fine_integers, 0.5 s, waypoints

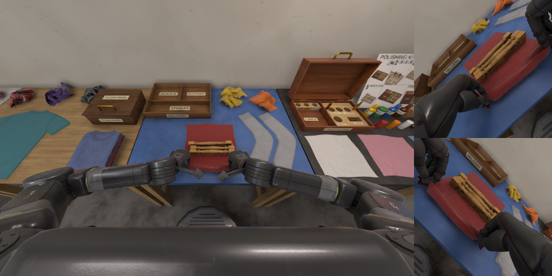R 314 -114 41, -1 -1 -100, 98 22 -1, 0, tips 15 42 125, 22 53 126, 4 49 126, -12 47 122, -28 48 109. L 321 95 38, -1 0 -100, -98 18 1, 0, tips 18 -47 125, 21 -61 126, 3 -46 125, -13 -47 122, -27 -49 109. Base. Head 0 54. Camera 65 0 623, 58 0 -82, 0 -100 0
31393,-11449,4051,-19636,-24468,185,0,1534,4229,12525,2169,5293,12640,383,4860,12606,-1210,4680,12151,-2804,4848,10944,32114,9519,3793,20030,-24092,-69,0,1772,-4702,12472,2097,-6051,12632,288,-4606,12506,-1263,-4710,12188,-2742,-4892,10903,0,0,0,1,9506

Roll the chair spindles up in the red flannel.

32604,-11472,5643,-19480,-24268,433,0,1693,6506,11612,2013,3867,12074,419,4063,12192,-1211,4685,12155,-2796,4844,10944,33087,9494,5324,19857,-23895,-404,0,1730,-6827,11583,2036,-4649,12157,430,-4155,12227,-1264,-4751,12189,-2728,-4938,10904,-7,0,0,3,9501
